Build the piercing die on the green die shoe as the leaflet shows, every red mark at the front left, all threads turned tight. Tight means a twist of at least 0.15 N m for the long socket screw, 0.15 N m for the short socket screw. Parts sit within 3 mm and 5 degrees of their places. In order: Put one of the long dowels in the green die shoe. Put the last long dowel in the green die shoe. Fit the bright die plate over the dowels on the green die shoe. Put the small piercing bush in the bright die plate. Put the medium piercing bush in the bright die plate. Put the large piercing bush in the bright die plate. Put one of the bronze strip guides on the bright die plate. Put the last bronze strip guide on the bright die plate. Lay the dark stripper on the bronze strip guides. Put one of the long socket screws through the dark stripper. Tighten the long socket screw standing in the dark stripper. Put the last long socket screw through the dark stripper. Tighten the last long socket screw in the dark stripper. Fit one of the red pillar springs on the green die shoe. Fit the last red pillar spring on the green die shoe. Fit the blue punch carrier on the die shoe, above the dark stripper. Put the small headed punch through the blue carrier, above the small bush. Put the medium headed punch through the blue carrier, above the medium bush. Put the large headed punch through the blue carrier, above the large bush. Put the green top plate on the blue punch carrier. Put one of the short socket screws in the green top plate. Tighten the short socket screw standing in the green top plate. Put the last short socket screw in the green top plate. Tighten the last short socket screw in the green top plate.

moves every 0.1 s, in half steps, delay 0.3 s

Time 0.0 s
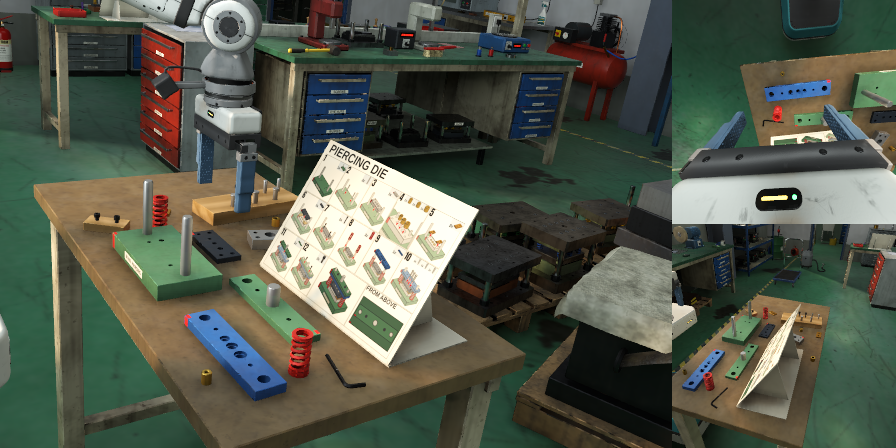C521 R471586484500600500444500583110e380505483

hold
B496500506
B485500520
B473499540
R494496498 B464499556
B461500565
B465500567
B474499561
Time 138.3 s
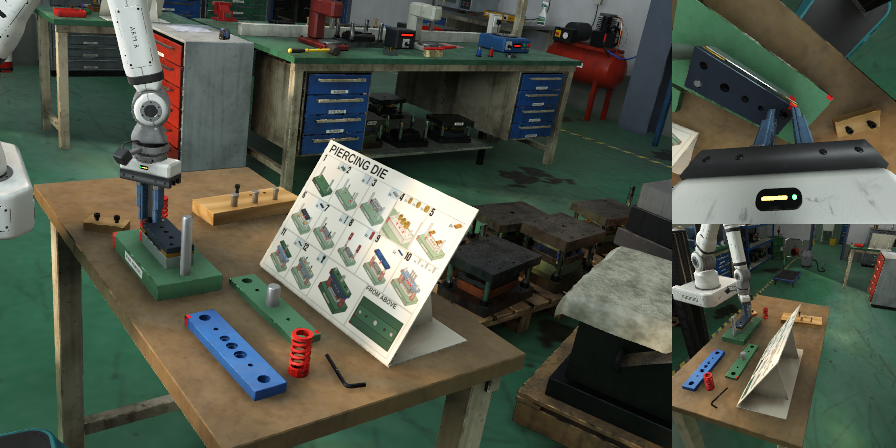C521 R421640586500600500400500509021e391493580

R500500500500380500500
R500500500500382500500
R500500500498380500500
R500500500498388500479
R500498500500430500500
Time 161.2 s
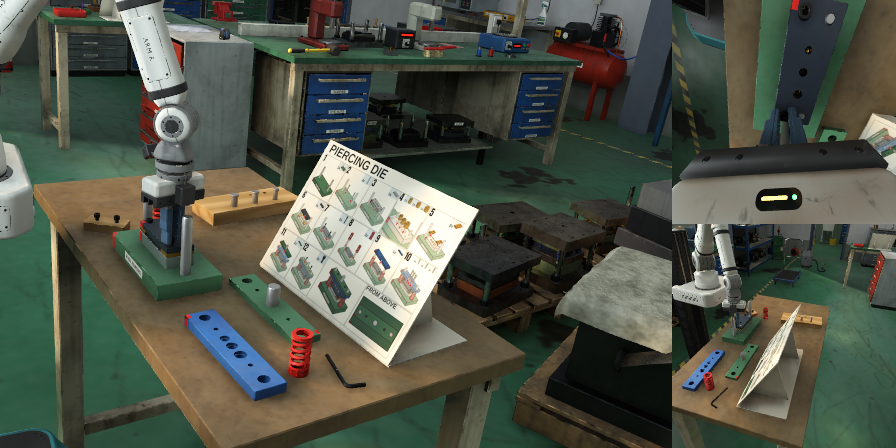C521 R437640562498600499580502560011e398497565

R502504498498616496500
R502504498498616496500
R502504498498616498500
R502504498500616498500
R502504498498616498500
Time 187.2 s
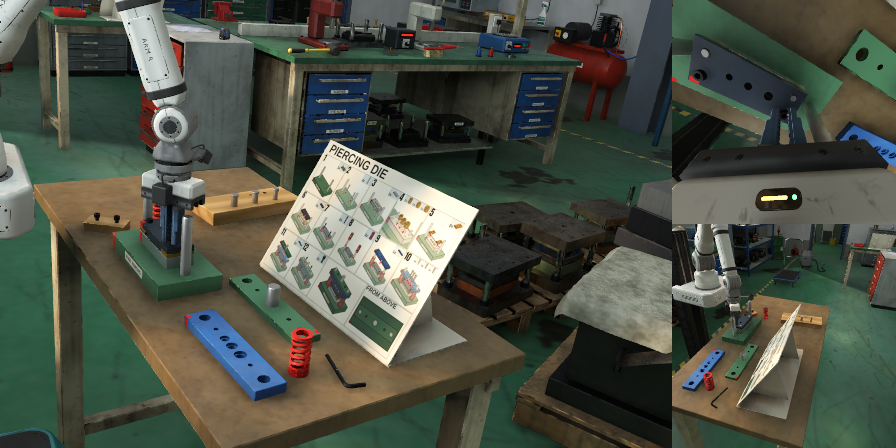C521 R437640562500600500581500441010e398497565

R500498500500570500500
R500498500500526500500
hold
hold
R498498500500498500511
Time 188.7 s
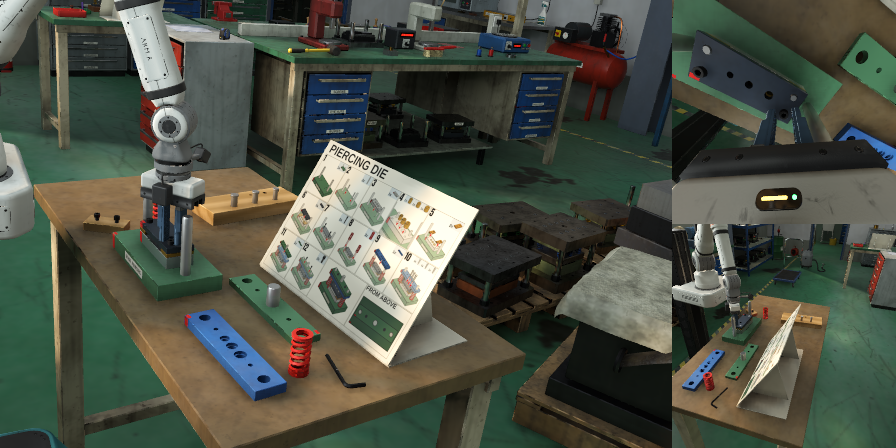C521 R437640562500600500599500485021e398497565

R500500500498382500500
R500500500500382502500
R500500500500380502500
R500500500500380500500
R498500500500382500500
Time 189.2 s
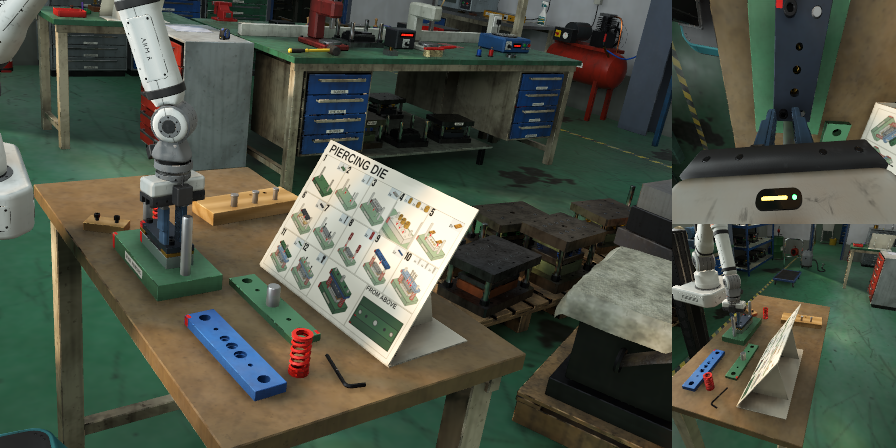C521 R437640562500600500557500582021e398497565

R498498500498382500500
R500498500498382500500
R500500500500382500500
R500500500500380500500
R500500498500380500500
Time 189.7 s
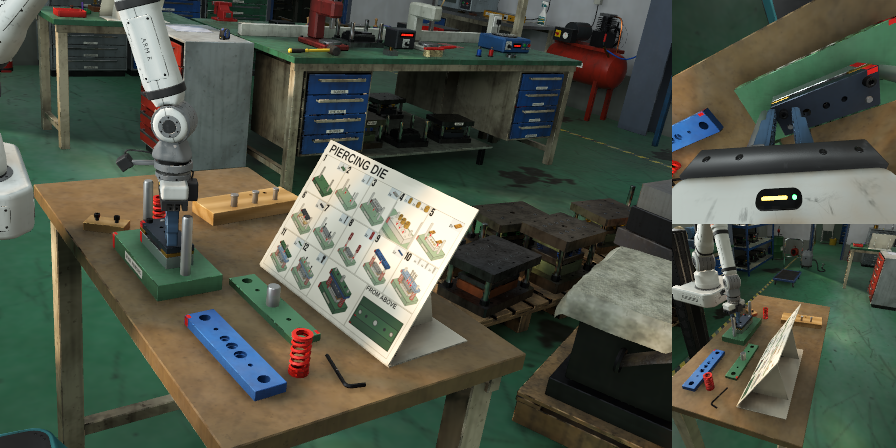C521 R437640562500600500452500588021e398497565

R500500500500382500500
R500500500498382500500
R500500500498382500500
R500498500500382500500
R500500500500380500500
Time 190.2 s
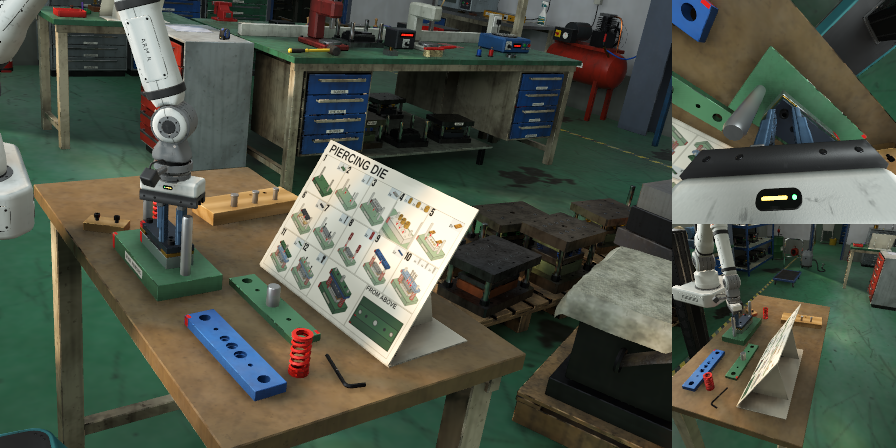C521 R437640562500600500401500485021e398497565

R500500500500380500500
R500500500500390500479
R500498500500432500500
R500500500500476500500
R500500500
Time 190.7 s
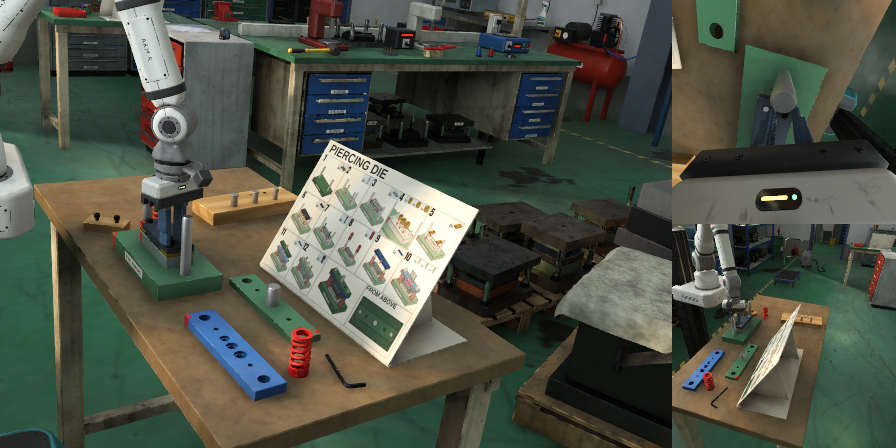C521 R437640562500600500457500410021e398497565

R500500500500508500500
R500500500500546500500
R500500500500588500500
R500500500500608500500
R500500500500610500500
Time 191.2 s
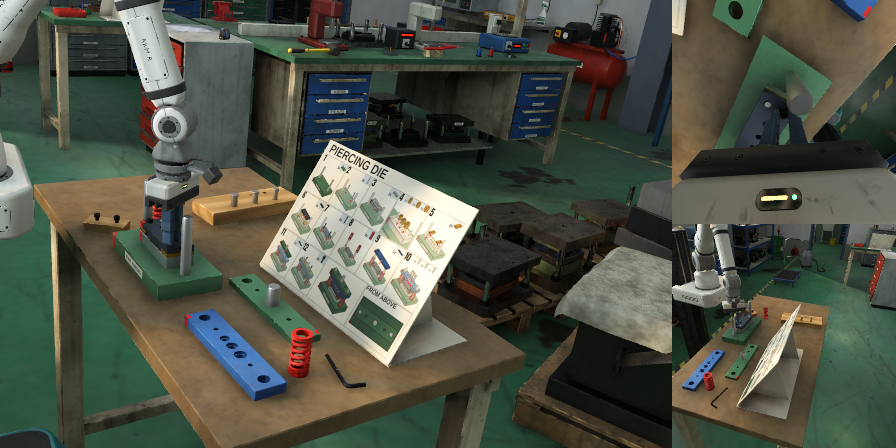C521 R437640562500600500454500411012e398497565

R500500500500610500500
R500500502500610500500
R500500502500610500500
R500500502500610498500
R500500502500610498500
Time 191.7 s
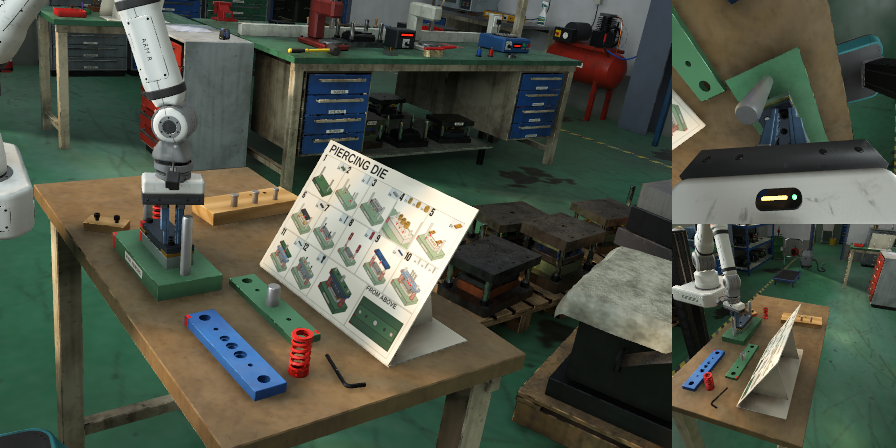C521 R437640562500600500400500503012e398497565

R500500502502612498500
R502498502502612500500
R502498502502610500500
R502498500500610500500
R502498500500610498500
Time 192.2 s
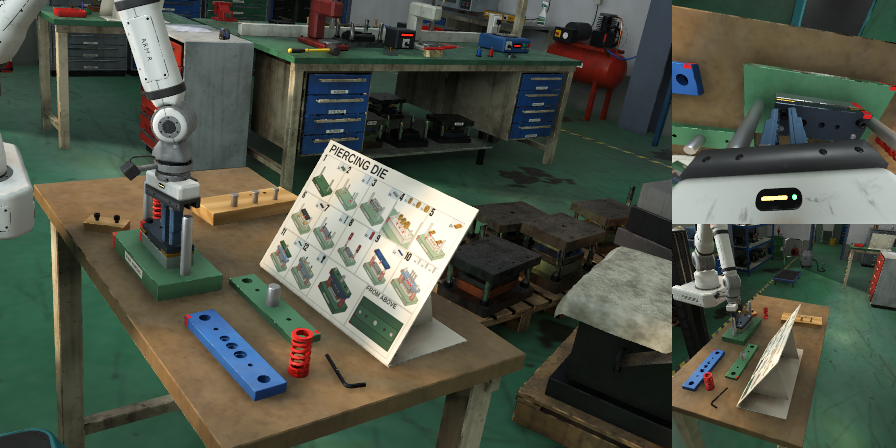C521 R437640562500600500443500582012e398497565

R502498500500610498500
R502498500500610498500
R502498500500612500500
R502498500500612500500
R502498500500610498500
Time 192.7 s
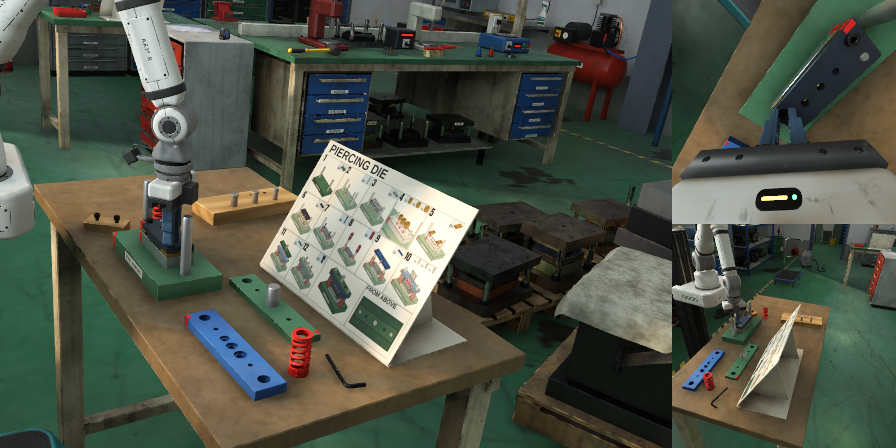C521 R437640562500600500550500587012e398497565

R500498500500610498500
R500498502500610498500
R500498502502610500500
R500498500502612500500
R500498500500606500500
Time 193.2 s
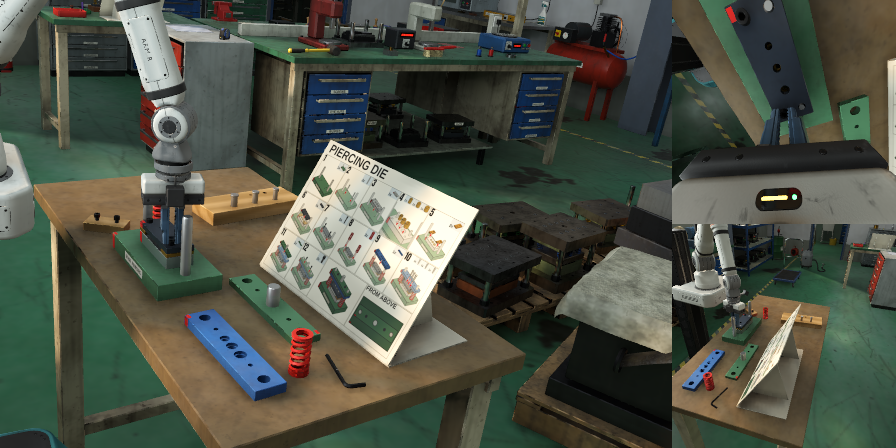C521 R437640562500600499600500502010e398497565

R500498500500568498500
R500498500500526498500
hold
hold
R500498500500550500500
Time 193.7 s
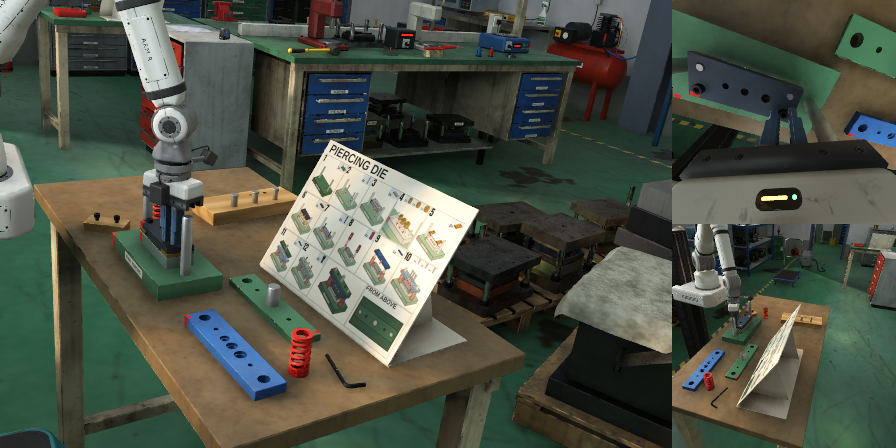C521 R437640562500600500583500444012e398497565

R500498500500590500500
R500500500500568500500
hold
R500500500500504500500
hold
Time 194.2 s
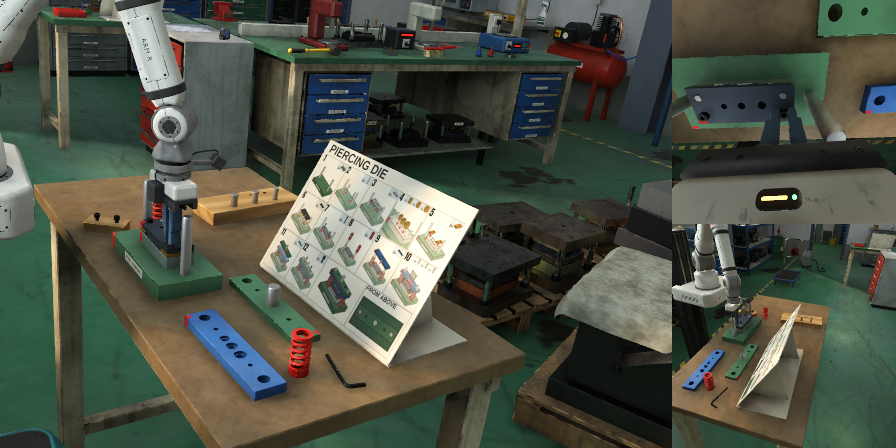C521 R437640562500600500551500414011e398497565

R500500500500500500512
hold
hold
hold
R500496500
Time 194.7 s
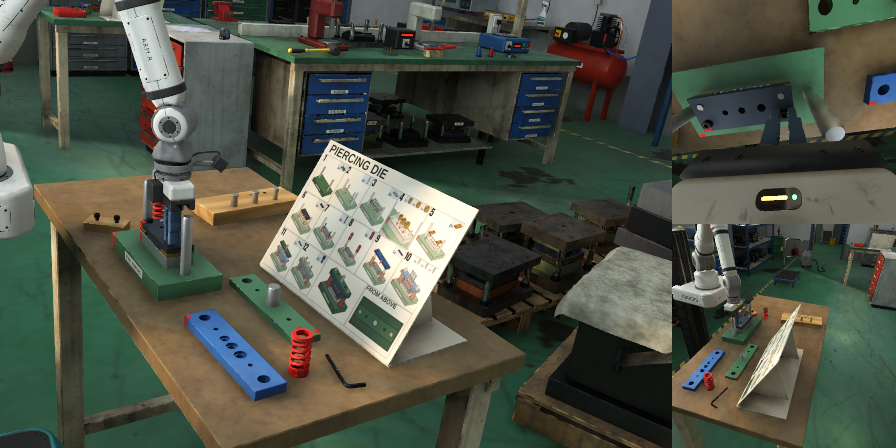C521 R437640562500600500551500414016e398497565

R498482500
R498466502500498500500
R495450518500494500500
R495444538500490500500
R492448566500480500500
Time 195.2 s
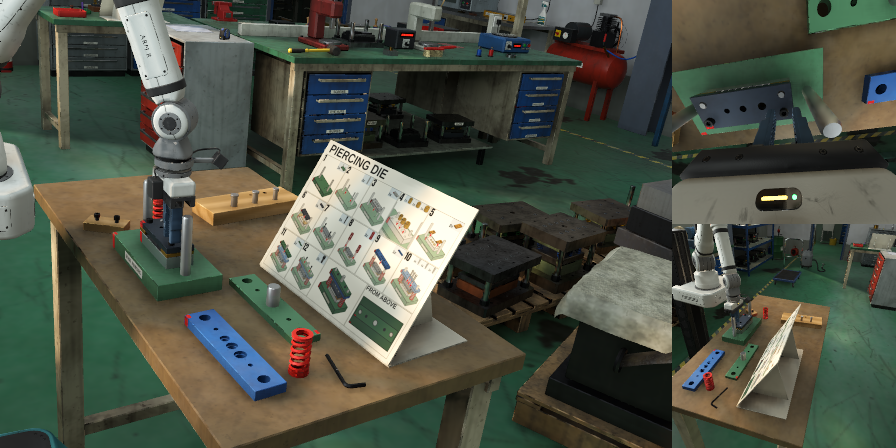C521 R437637563500600500551500414022e395495565

R488458586500472500500
R483466592500466500500
R479474591500464502500
R478482587502464502500
R478488585502464500500
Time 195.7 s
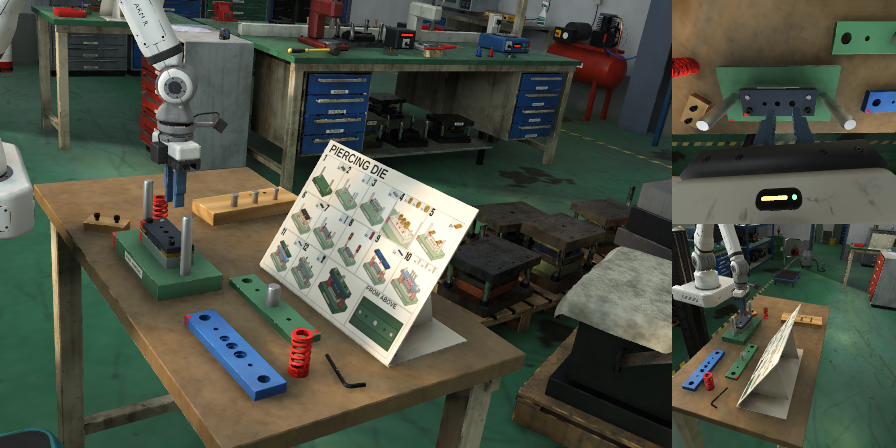C521 R434624580500600499568499426022e382488574

R474496585502462500500
R470504585502462500530
R468512587502464502500
R463518589502466502500
R459526589502468500500
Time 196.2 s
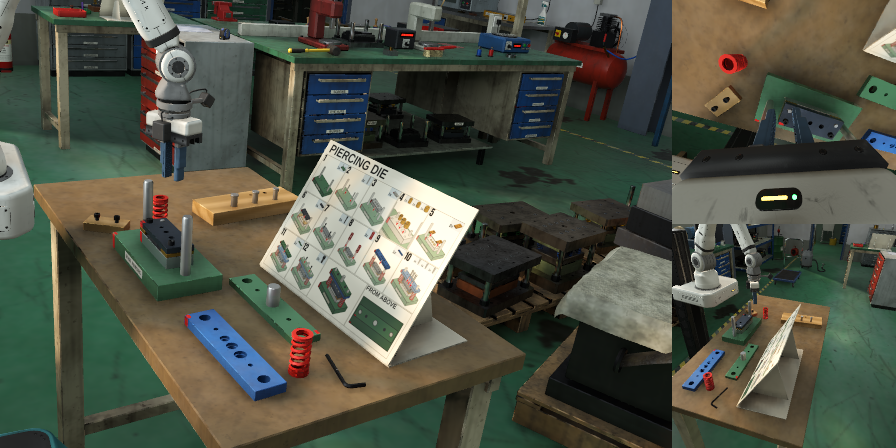C521 R427622606500600500590500457030e377487584

R460536581502472500500
R470548557502480500500
R485556534502490500500
R496552514
R498538504
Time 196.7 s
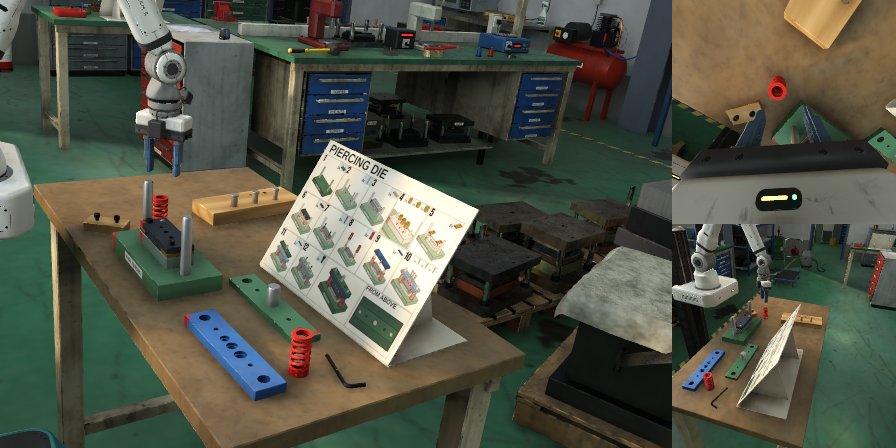C521 R418630624500600500598500479052e379491597

R500518500
hold
hold
R500500500
hold
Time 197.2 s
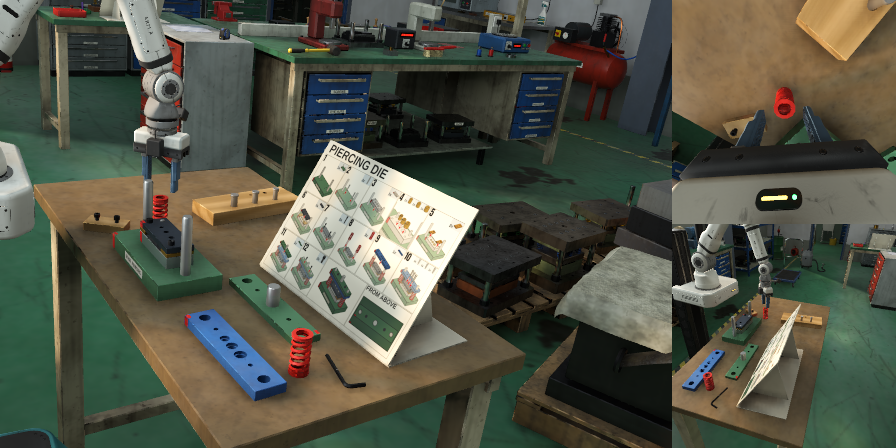C521 R417638626500600501598500480052e385495602

hold
hold
R500502500
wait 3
R500510498
R500522498
R500532498
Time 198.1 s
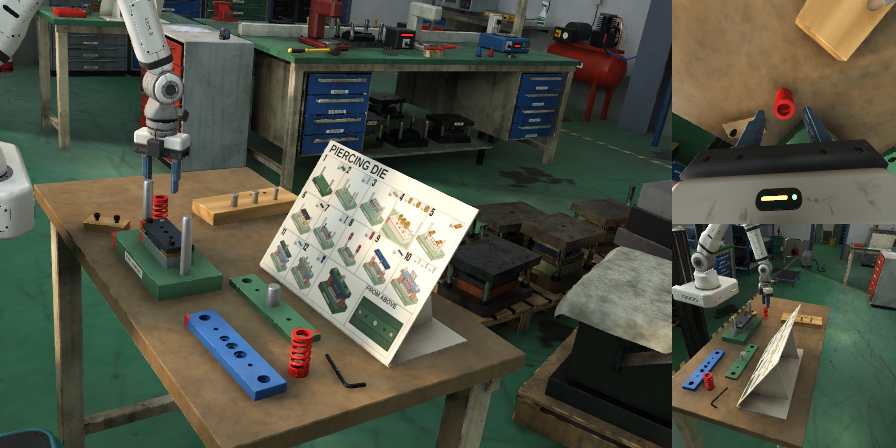C521 R417639626500600501598500480052e385496602

R500532500
R498528500
R500522500
R500514500
hold
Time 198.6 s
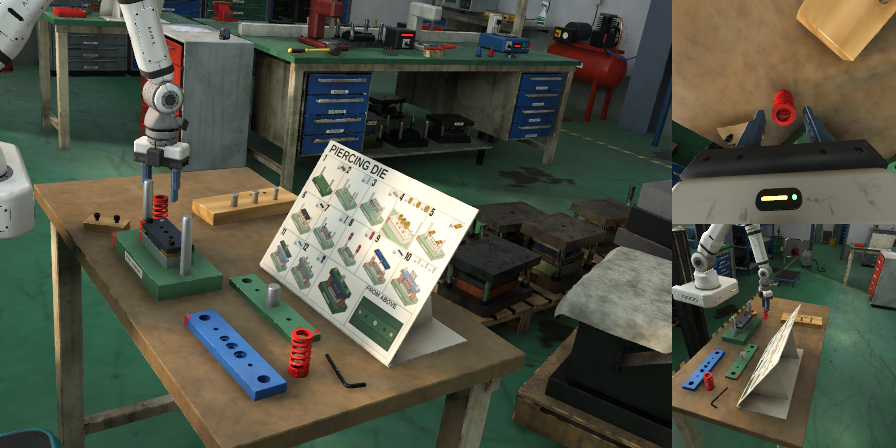C521 R417646626500600501598500480052e390500606

hold
R498498500500498500460
R500500500500498500460
R500500500500500500460
R500500500500500500460
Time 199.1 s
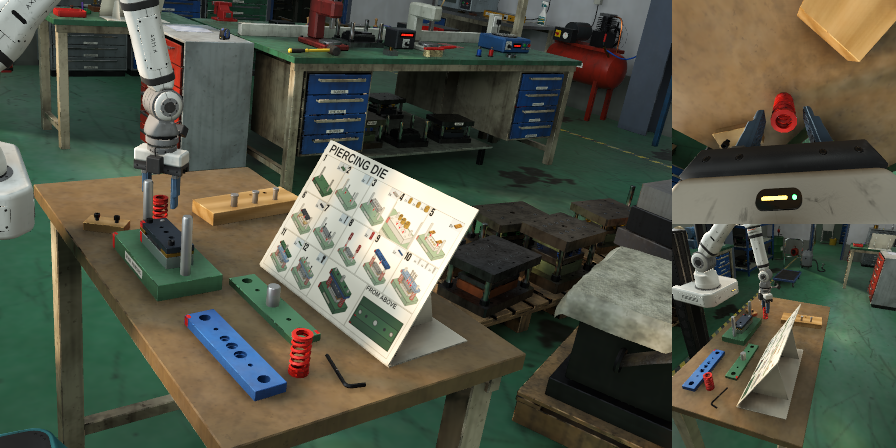C521 R417648626500600501598500481050e391501607

hold
hold
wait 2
R500482500
R500464500
R498446498
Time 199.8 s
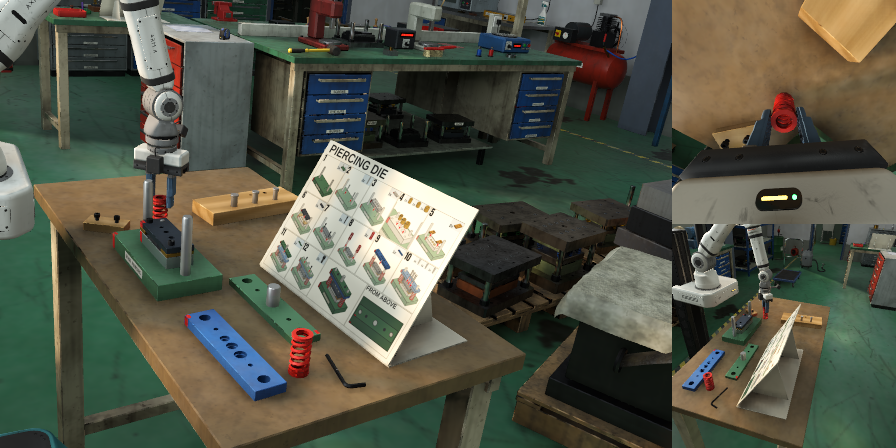C521 R417648626500600501598500481033e391501607

R498432498
R500414496
R500404490
R499404476
R501412460
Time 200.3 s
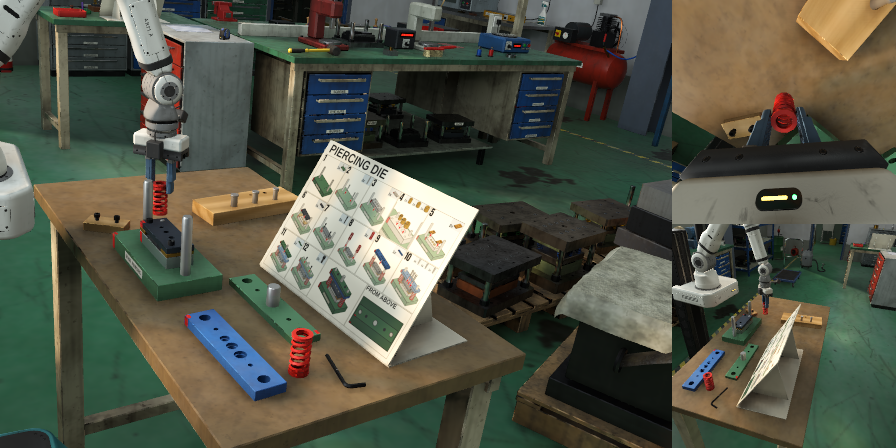C521 R417635626500600501598500481033e380492598

R502422442
R500434428
R498446418
R500458416
R500478428
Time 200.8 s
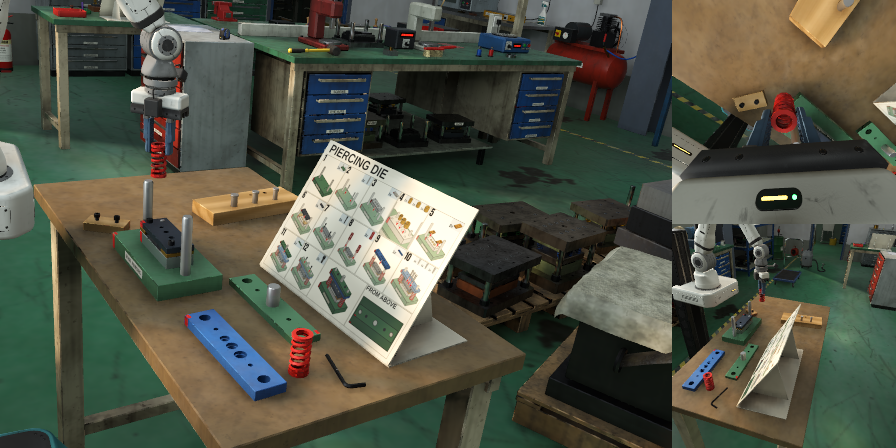C521 R417611616500600501598500481033e363482582

R502498446
R501516470
R500524490
R500516500
R500506500
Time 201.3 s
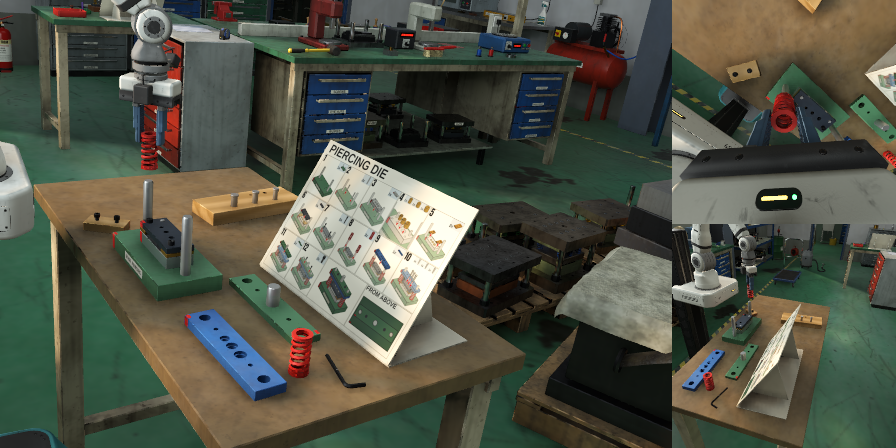C521 R417605597499600501598501481033e357480575

hold
hold
R500504500
R500508502
R500508500
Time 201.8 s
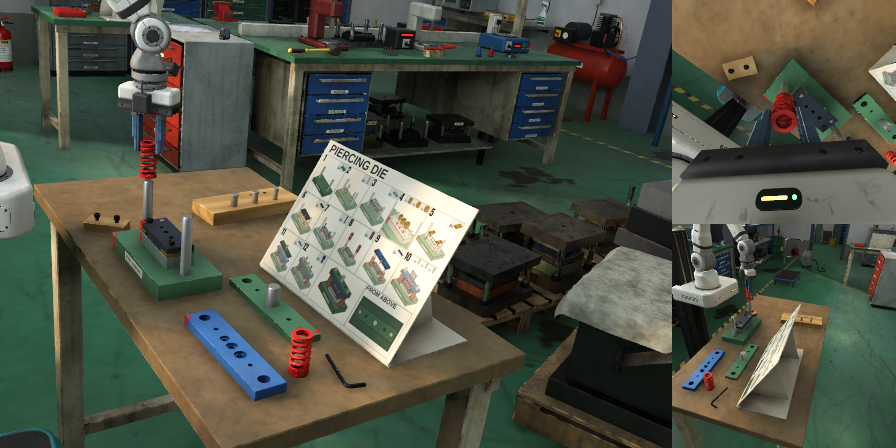C521 R417608597500600501598501481033e358480575

R500508500
R500508500
R500508500
R500508500
R500510500
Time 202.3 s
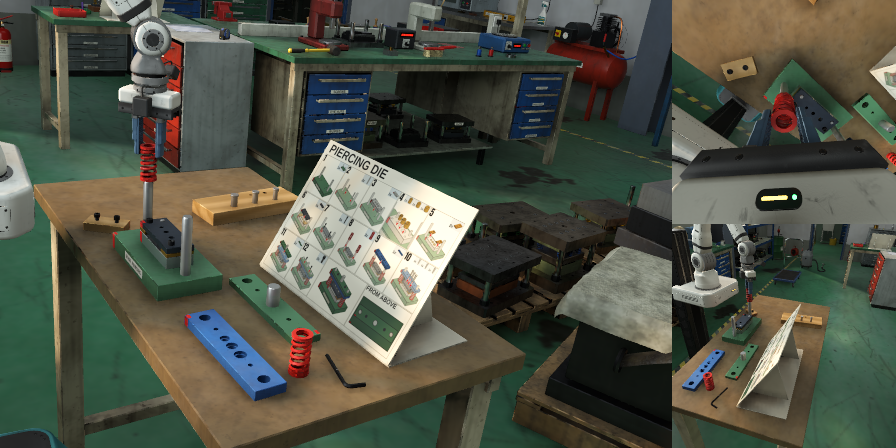C521 R417610597500600501598501481033e361480576

hold
R500502500
hold
hold
R500514500
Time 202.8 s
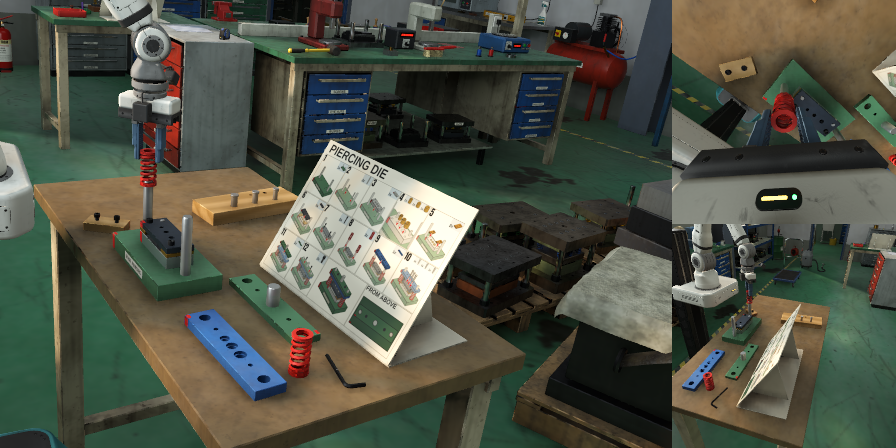C521 R417612597500600501598501481033e362481577

R500530500
R500544500
R502552500
R500558500
R500558500
R498556500
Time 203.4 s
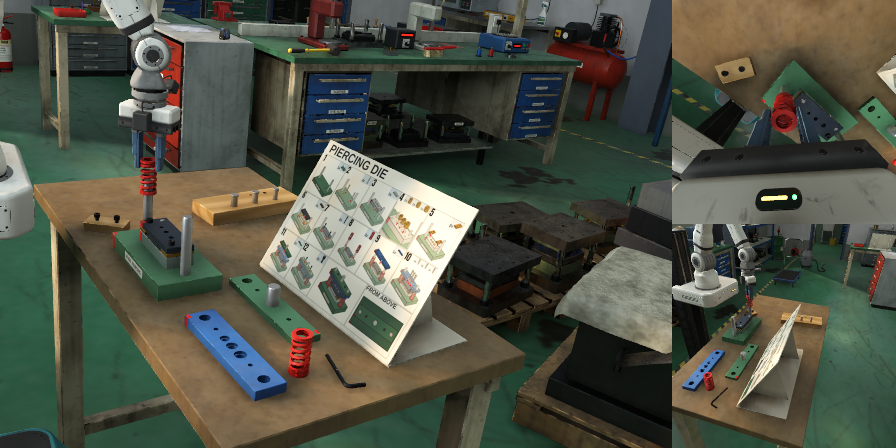C521 R417620597500600501598501481033e371484580

R500554500
R500544500
R500534500
R500522500
R500514500
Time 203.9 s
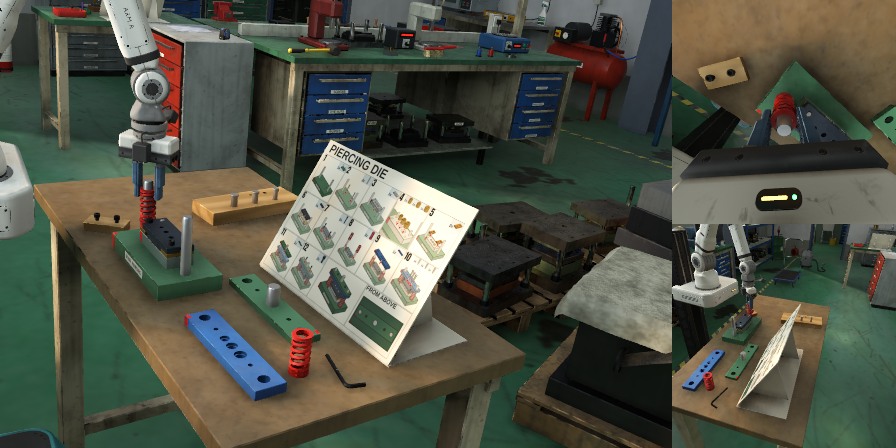C521 R417636597499600501598501481033e385491585

hold
hold
R500502500500500500512
hold
hold
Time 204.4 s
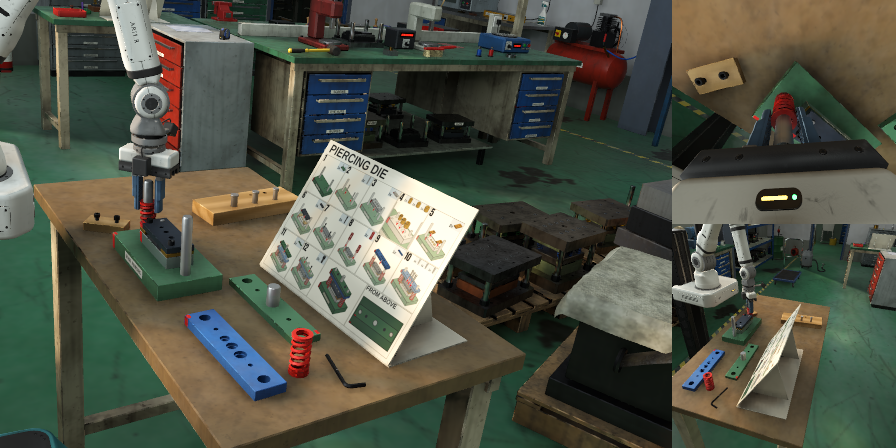C521 R417639597500600501598500481033e388493586

hold
hold
hold
R500496500
R500482500
R498464500
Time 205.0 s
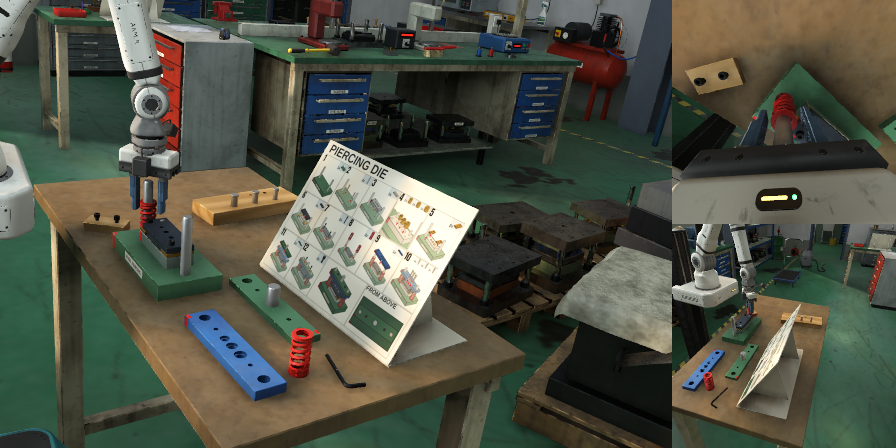C521 R417640597500600501598500481045e389493586

R498442498
R502426494500500500507
R517416480
R531418463
R548438443
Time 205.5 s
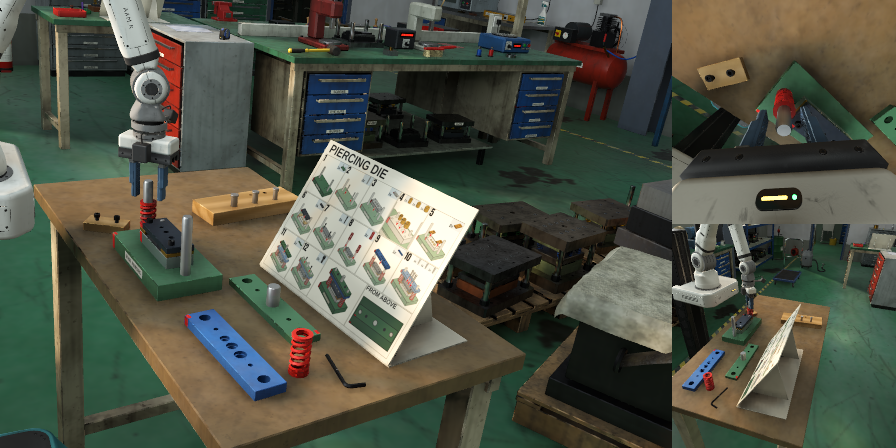C521 R417628597500600501598500481045e377486582

R560462428
R568476420
R568480418
R568482418
R568484420
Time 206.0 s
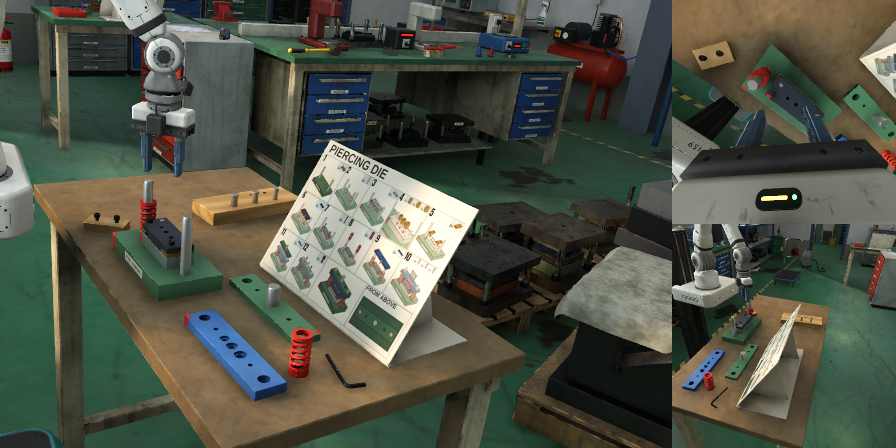C521 R432613579500600502598501481052e371483573

R570486418
R570488418
R568494418
R568502418
R568508418
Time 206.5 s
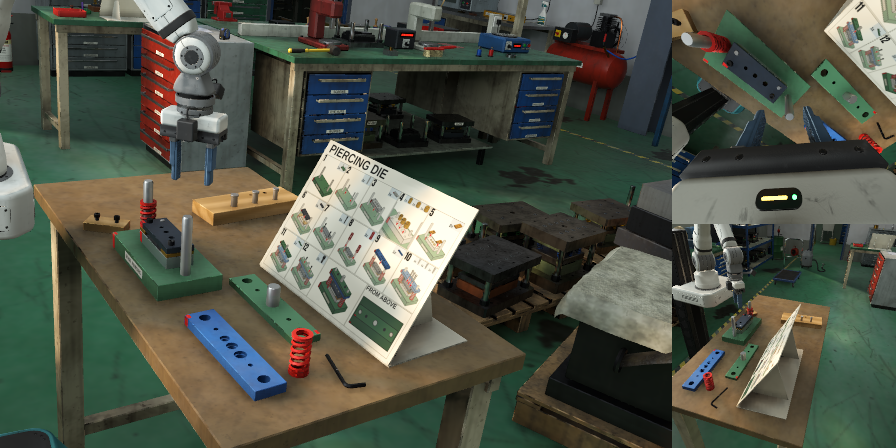C521 R449609559500600502598501481052e381487565

R568512420
R568518420
R566526420
R566532422
R566536424
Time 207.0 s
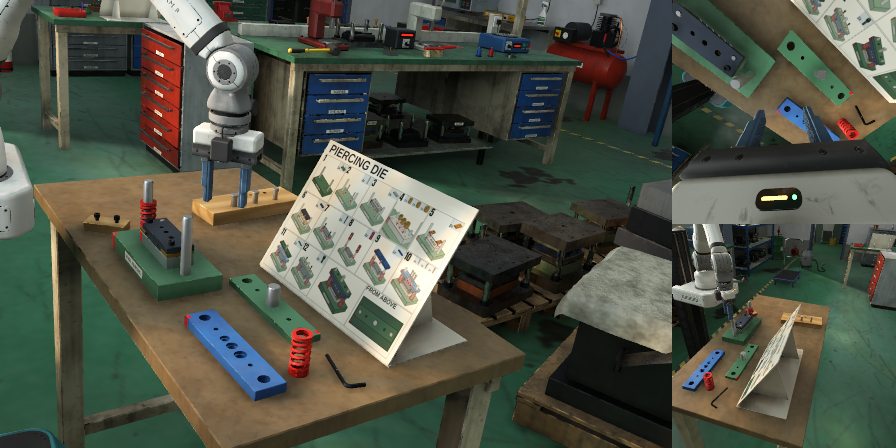C521 R469612535499600502598501481052e395496554

R564538424
R564540424
R562540424498502500500
R564540426
R564540428
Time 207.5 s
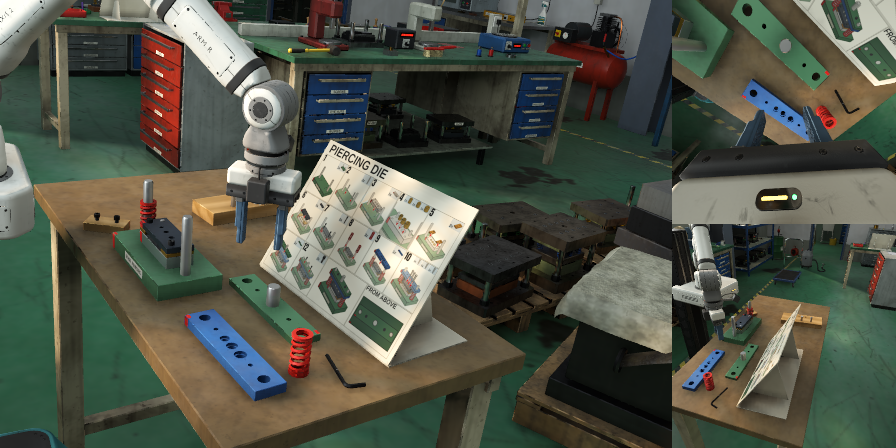C521 R487622514499600502598501481052e411513543

R560542430
R548544441
R535544459
R521538479
R508532492
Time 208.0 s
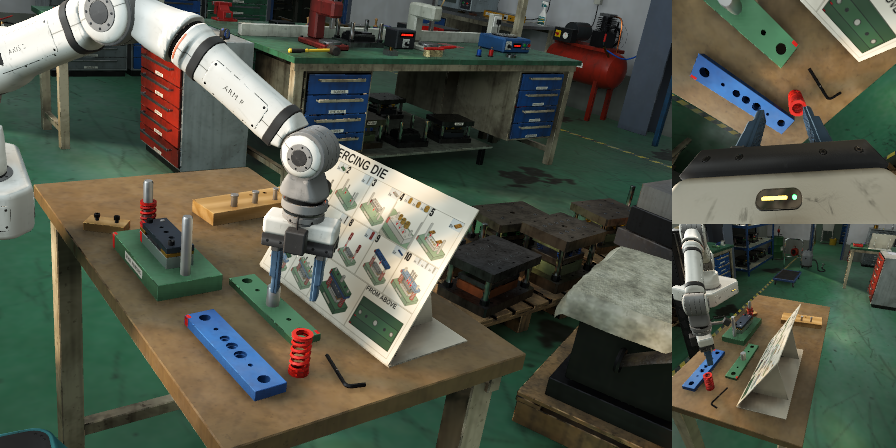C521 R501632497499600501598501480052e423537532

R502518500
hold
hold
hold
R500510500
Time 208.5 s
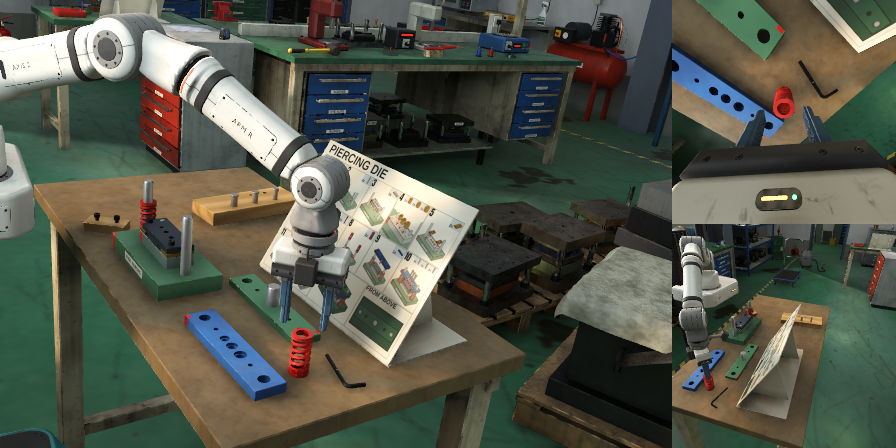C521 R504639495499600501598501480052e426544530

R500522500
R500530500
R500532500
R498528500
R500522500
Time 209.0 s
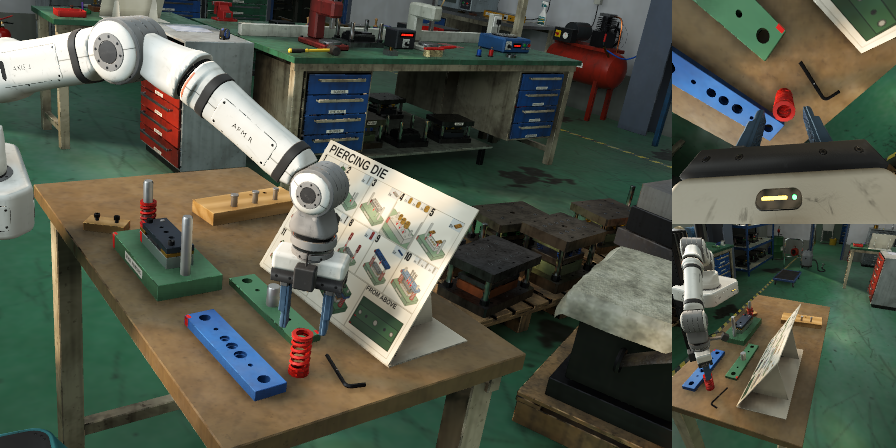C521 R504644495499600501598501480052e426547529

R500512500
R500504500
hold
R500500500500500500460
R500500500500500500460
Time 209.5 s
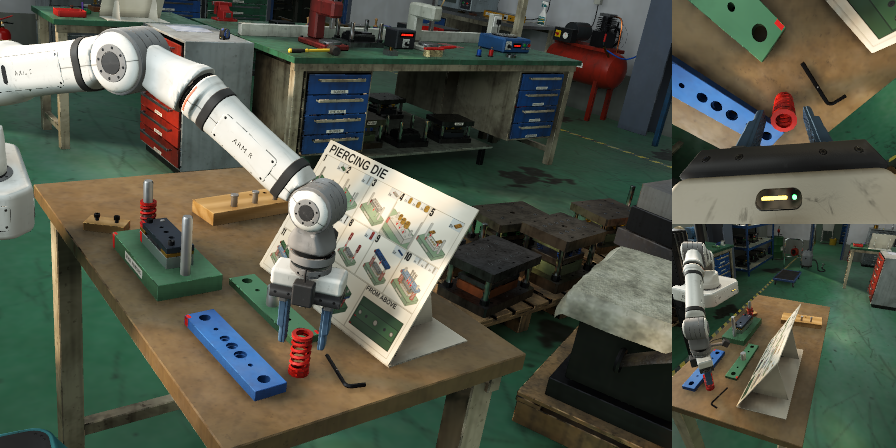C521 R503648495499600501598501480052e427549529

R500500500500500500460
R500498500500500500460
R498500500500500500464
hold
hold
R500500500
